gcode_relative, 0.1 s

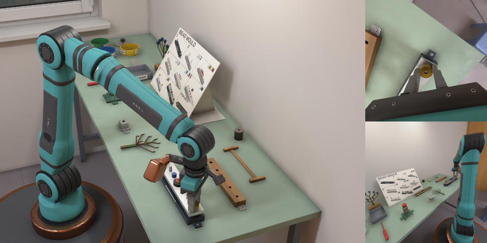R 468 -490 64, 0 0 -100, -62 -78 0, 31. Camera 130 -1571 1050, 23 82 -52, 97 -26 1

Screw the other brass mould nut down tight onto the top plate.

G91 G1 X0.0 Y0.0 Z0.0 A0.0 B0.0 C11.8 S46.1
